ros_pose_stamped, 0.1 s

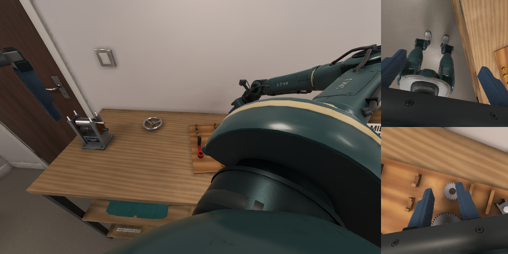R 259 -711 127, 45 -21 -87, -39 -92 2, 34. L 351 -32 444, 0 0 -100, 0 -100 0, 110. Base. Head -54 41. Camera 79 -68 571, 44 -61 -66, -81 -58 0
right_pose: {position: {x: 0.2586, y: -0.7111, z: 0.1267}, orientation: {x: 0.947, y: -0.190, z: 0.251, w: 0.063}}
right_gripper: {position: 0.0336}
left_pose: {position: {x: 0.3511, y: -0.0316, z: 0.4445}, orientation: {x: 1.000, y: 0.000, z: 0.000, w: 0.001}}
left_gripper: {position: 0.1100}
base: {forward: 0.0000, left: 0.0000, turn_left: 0.000}
head: {pan: -0.947, tilt: 0.722}

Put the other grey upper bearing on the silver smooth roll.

right_pose: {position: {x: 0.2170, y: -0.7417, z: 0.1097}, orientation: {x: 0.958, y: -0.128, z: 0.252, w: 0.043}}
left_pose: {position: {x: 0.3509, y: -0.0319, z: 0.4444}, orientation: {x: 1.000, y: 0.000, z: 0.000, w: 0.000}}
base: {forward: 0.0001, left: 0.0000, turn_left: 0.000}
